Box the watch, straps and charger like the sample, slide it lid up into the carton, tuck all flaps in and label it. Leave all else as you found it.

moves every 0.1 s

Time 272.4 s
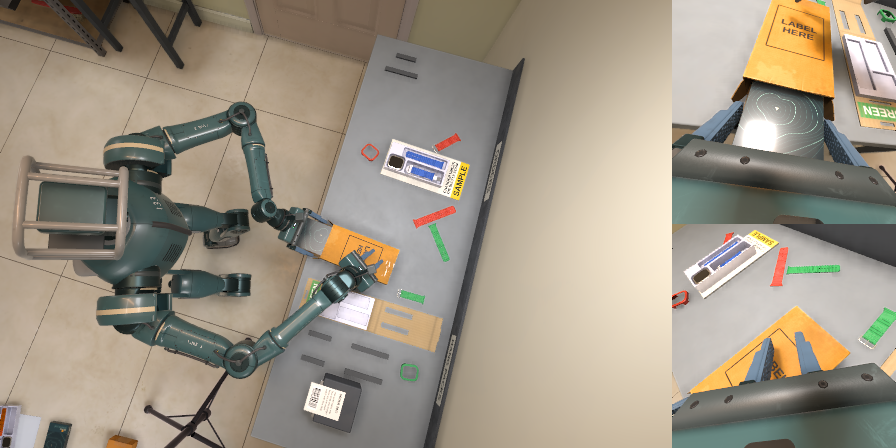C580 R532795278560566546562498421030e439760208 L487809296572563471463499407109e427773384

L500499500501500501500
hold
L500500500
hold
hold
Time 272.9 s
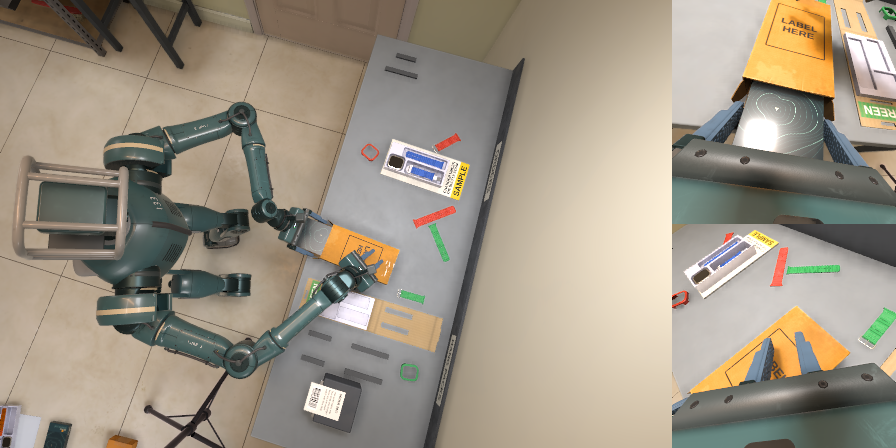C580 R532795278560566546562498421030e439760208 L487809296571564471463499407107e428773383

R500505499 L494488503
R501510499 L486478507500500501500
R500513499500500499500 L472479512500499502500
R500513499 L460487517501499504460e491489520
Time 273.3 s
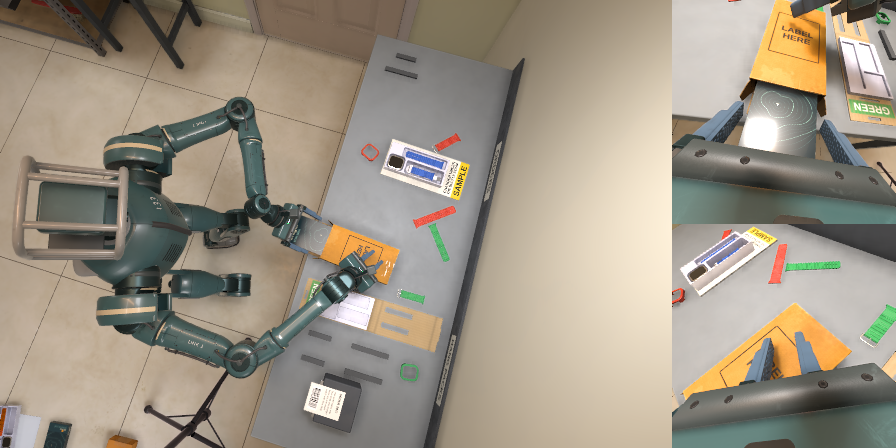C580 R532798278560565546562498422030e438761208 L480802299570565472464499407107e426770387

R500512499 L452494520502500505460e488492523
R501512499 L450499521502500505460e487494522
R501512499 L454508519502500506460
R500516498 L464515515502500506464
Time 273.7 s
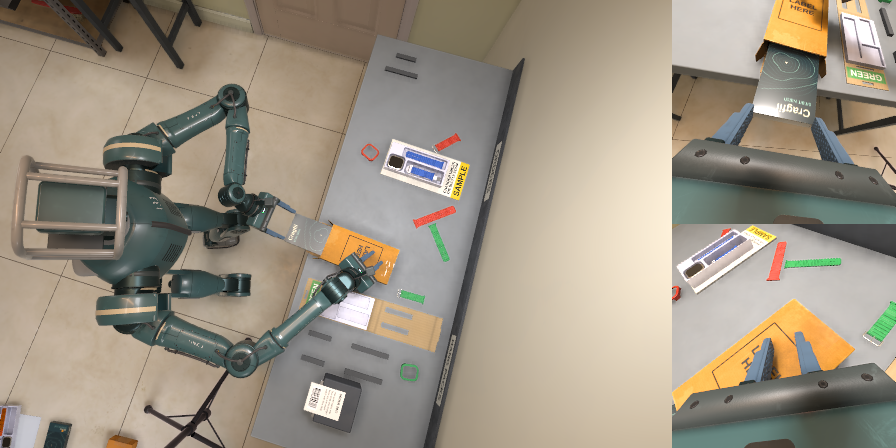C580 R532801278561564547562497422030e438763208 L460801307566570473464499407077e421768396

R500517498 L486520506
L507521497
L523514491500500500500
L530506488499500498500
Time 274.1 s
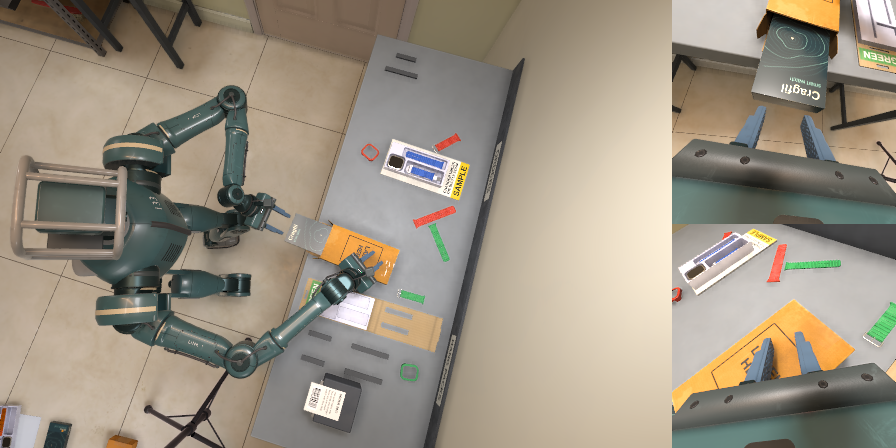C580 R532801278562562547562497422030e438764207 L460808307564572474464499407050e421772395

L532501487499500496500
R499517498498500503500 L532501487499500496500e509500486
L533501487498500496500e508499488
L533501487498500496500
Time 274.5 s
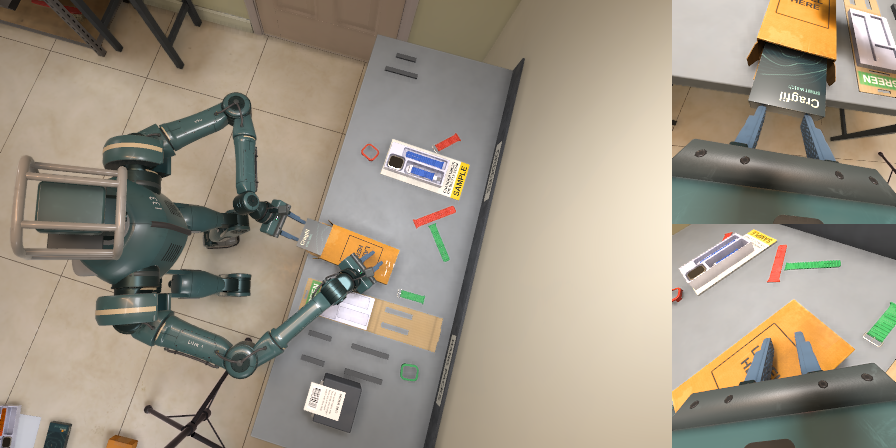C580 R532801278562562547562498422030e438764207 L473809301568568473464499407050e424772390

L532500488499500497500
L531500488499500497500
L527501489
L523502491499500499500
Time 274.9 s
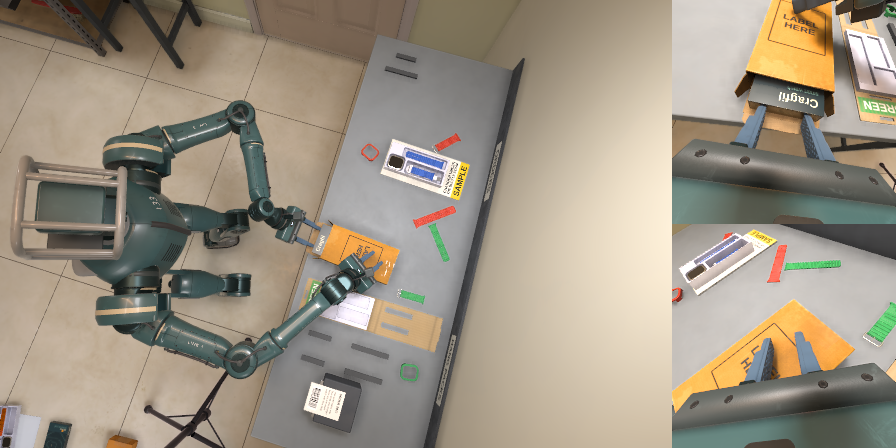C580 R532801278562562547562498422030e438764207 L485809296571565472464499407050e427773384

L520502493
L519502493
L518502492
L517501493
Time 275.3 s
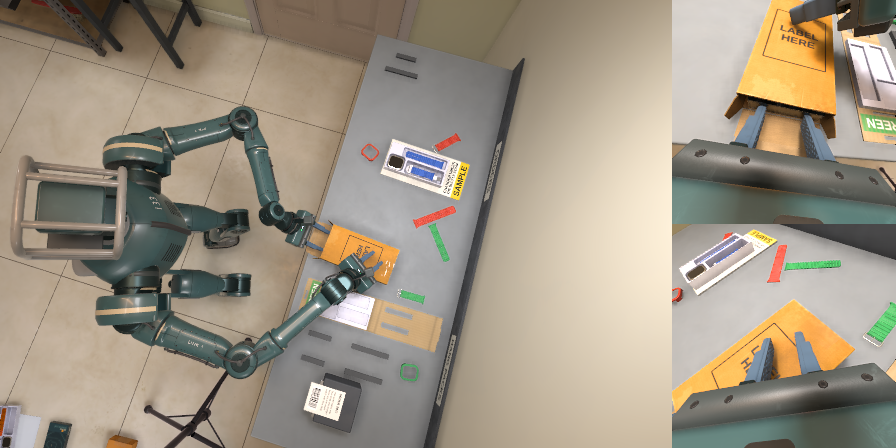C580 R532801278562562547562498422030e438764207 L492809294571564472464498407050e429773379

L511501496
hold
hold
hold
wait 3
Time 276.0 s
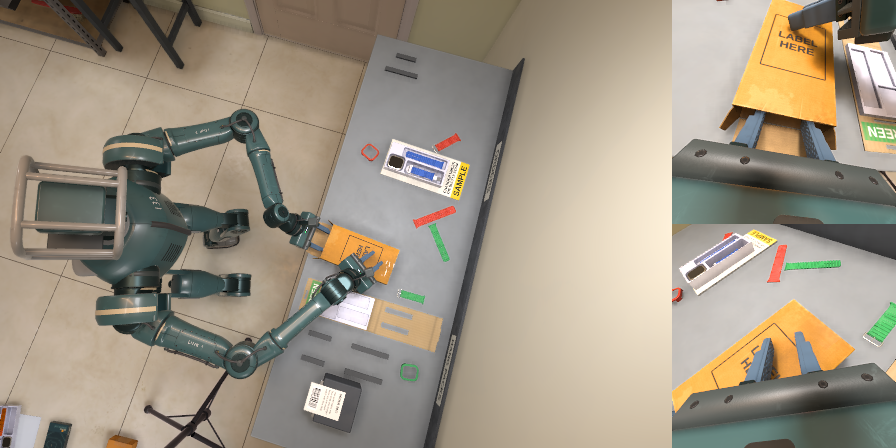C580 R532801278562562547562498422030e438764207 L496809292571564472464498407050e430773377

L502502500
hold
L502502500
L502502499
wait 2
L490502506e497497509
L479502512500501500500
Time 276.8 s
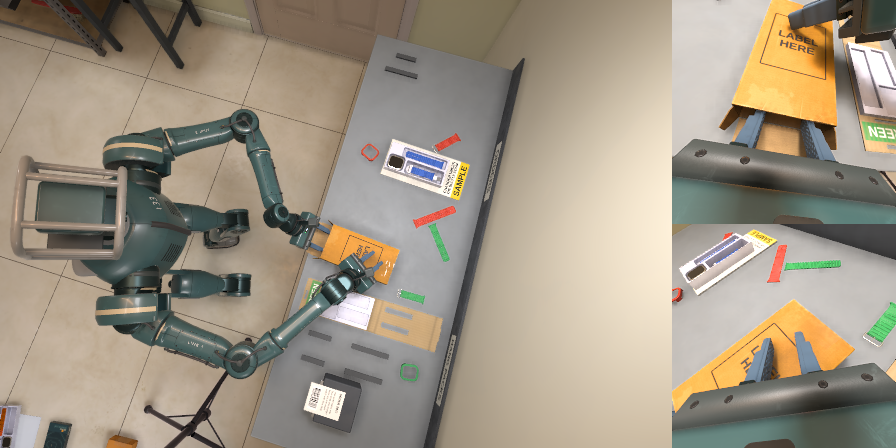C580 R532801278562562548562498422030e438764207 L494809293571564471464498407050e430773378

L477501518
L483502520
L495502523
L507502525
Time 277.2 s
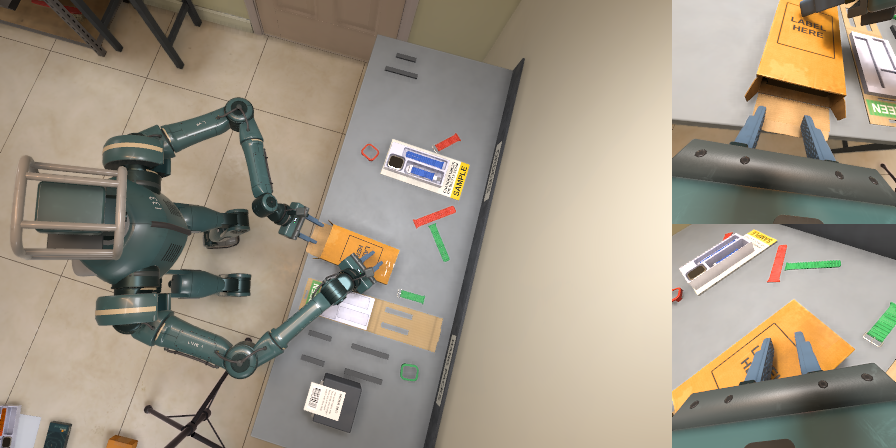C580 R532801278562562548562498422030e438764207 L487809300571564471463499407050e425773388

L514502522
L517502516
L517501504
L516501494
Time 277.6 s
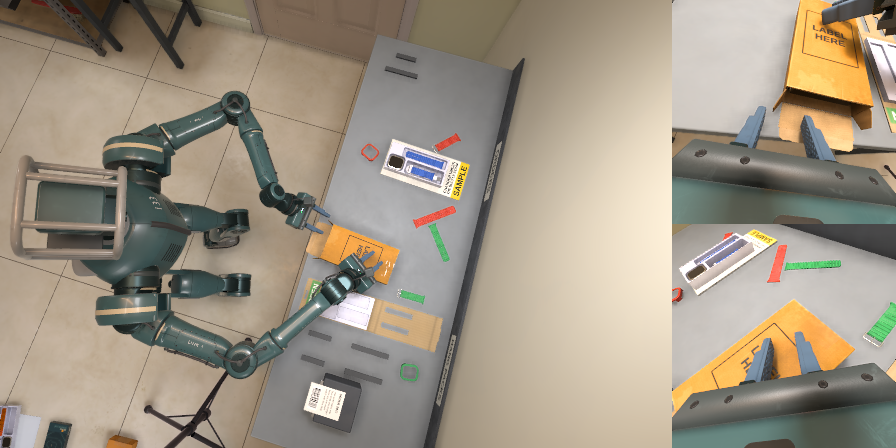C580 R532801278562562548562498422030e438764207 L492809308571564471463499407050e423773392

L508501486e509498486
L499501483e508498487
L495501481
L496501481
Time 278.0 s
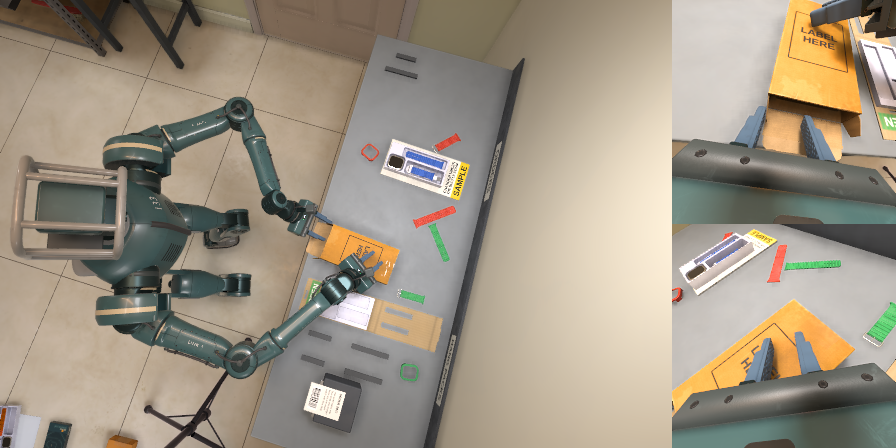C580 R532801278562562547562498422030e438764207 L493809301571564471463499407050e427772386

L501501485
L507501490
L511501493
L509502496
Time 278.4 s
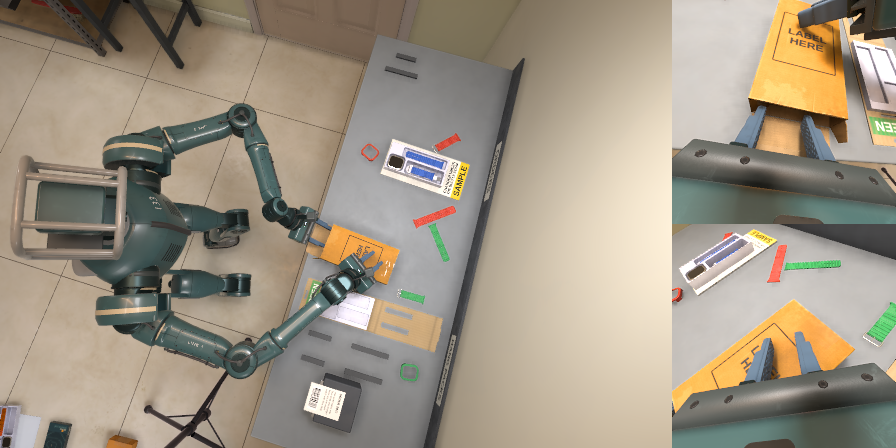C580 R532801278562562547562498422030e438764207 L495809296571564471463499407050e429773381

L494501498
L480501500
L472501497
L473502492e500501500
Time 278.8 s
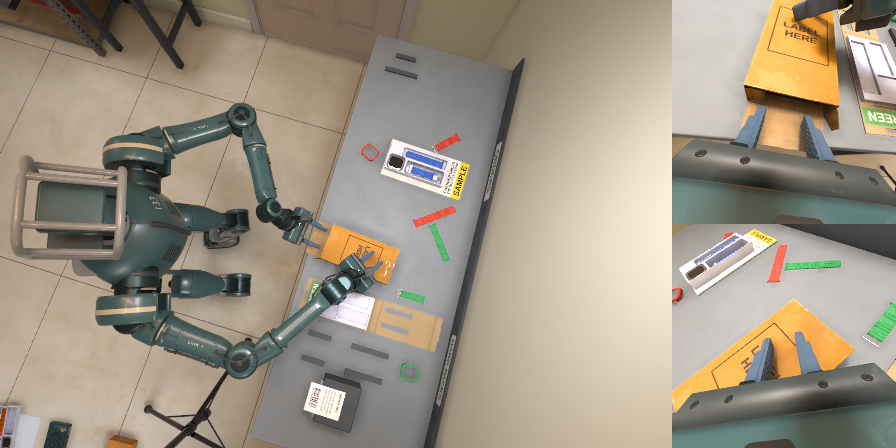C580 R532801278562562547562498422030e438764207 L490809296571564471463499407050e428774383

L480502484
L488501477
L494501474
L500501477500500500500
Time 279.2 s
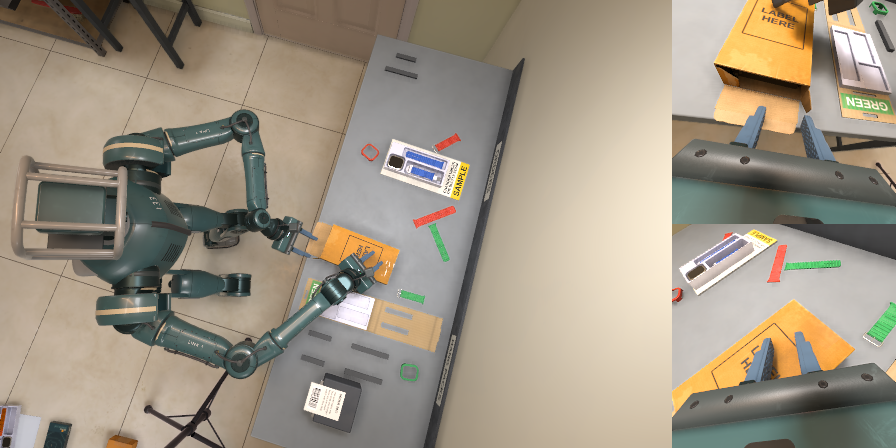C580 R532801278562562547562498422030e438764207 L482809287571564471463499407050e430775376

L509501485
L516501495
L516501505
L512501513
